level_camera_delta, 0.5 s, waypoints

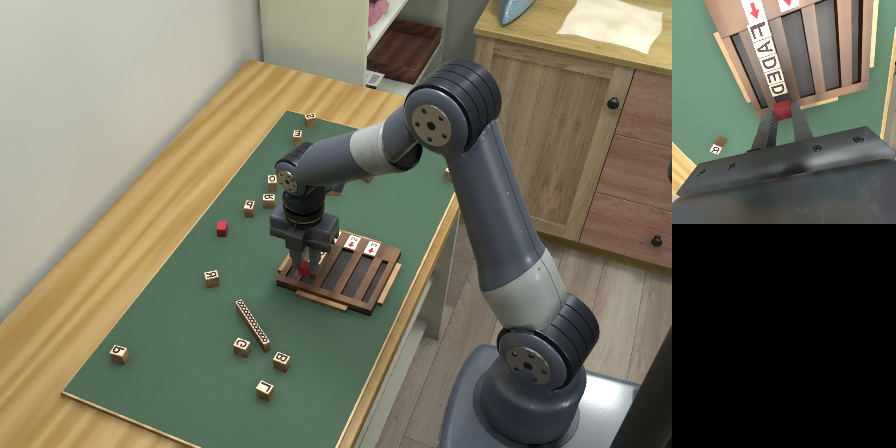R -48 1001 924, 0 100 1, 92 0 -38, 23. Base. Camera 1079, 0 70 72, 100 -1 0

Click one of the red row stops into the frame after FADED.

R500512500500500500487 B500500500
